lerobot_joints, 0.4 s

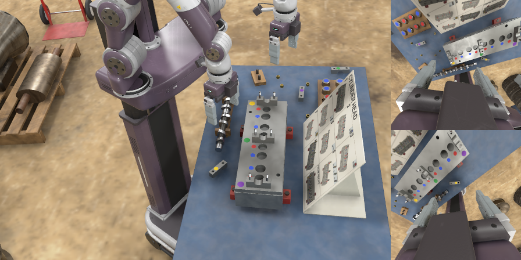R joints -20 9 18 123 0 31 20, 339 -89 347, 0 0 -100, 0 -100 0, 94. L joints 1 10 4 125 0 41 -1, 367 193 398, 0 0 -100, 0 -100 0, 94. Torso joints 899. Base. Camera 975 -797 1196, -53 49 -69, 75 65 -12
{"right_j1.pos": -19.7, "right_j2.pos": 8.8, "right_j3.pos": 17.7, "right_j4.pos": 122.6, "right_j5.pos": 0.0, "right_j6.pos": 30.9, "right_j7.pos": 19.7, "right_grip.pos": 100, "left_j1.pos": 0.7, "left_j2.pos": 10.3, "left_j3.pos": 4.0, "left_j4.pos": 124.7, "left_j5.pos": 0.0, "left_j6.pos": 41.0, "left_j7.pos": -0.7, "left_grip.pos": 100, "t1.pos": 898.8, "forward.pos": 0.0, "left.pos": 0.0, "turn_left.pos": 0.0}

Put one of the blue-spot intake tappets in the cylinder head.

{"right_j1.pos": -19.8, "right_j2.pos": 8.9, "right_j3.pos": 17.7, "right_j4.pos": 122.5, "right_j5.pos": 0.0, "right_j6.pos": 31.0, "right_j7.pos": 19.8, "right_grip.pos": 100, "left_j1.pos": 8.1, "left_j2.pos": 12.9, "left_j3.pos": 6.5, "left_j4.pos": 124.9, "left_j5.pos": 0.1, "left_j6.pos": 35.9, "left_j7.pos": -9.2, "left_grip.pos": 48, "t1.pos": 898.8, "forward.pos": -0.1, "left.pos": 0.0, "turn_left.pos": 0.0}
